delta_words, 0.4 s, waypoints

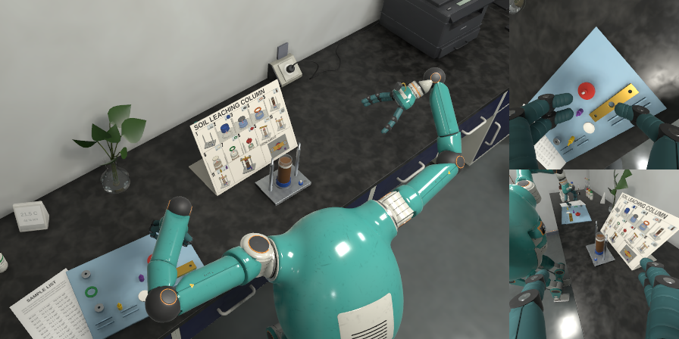R 458 1322 1393, -80 55 -25, -32 -4 95, 126, tips 0 -75 146, 12 74 147, -12 74 147. L -246 1496 976, -24 96 17, 94 27 -23, 54, tips 0 36 134, 12 -35 134, -12 -35 135. Base. Camera 2467, 2 76 65, 100 -2 0

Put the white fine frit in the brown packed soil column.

R right 0 tipaway 0 L left 71 down 98 near 112 tipnear 9 tipright 11 open 1t500501500i500500500m500500500 B500500500
